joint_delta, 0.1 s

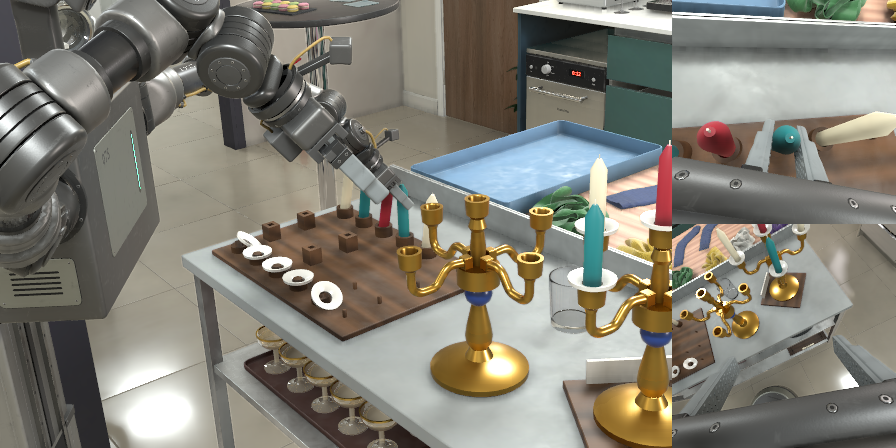R joints 146 55 -104 121 -69 18 144, 497 -277 525, 55 30 -78, 39 -92 -8, 110. L joints 93 74 -122 86 -28 -16 -62, 563 651 119, 57 21 -79, 35 -94 0, 24. Torso joints 921. Camera 541 -1300 889, -6 92 -39, 100 4 -7

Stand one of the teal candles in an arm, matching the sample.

L508504503505490499499476
